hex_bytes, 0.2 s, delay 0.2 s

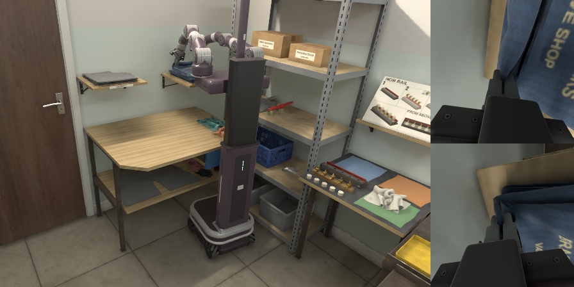R -130 519 2635, -30 88 37, 55 48 -69, 9. L -285 516 2512, -30 87 39, 55 49 -68, 8. Base. Camera 1744, 3 43 90, 100 -6 0

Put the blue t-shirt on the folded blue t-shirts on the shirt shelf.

80080B7F8800800800F1C800800800800800800F25800800800
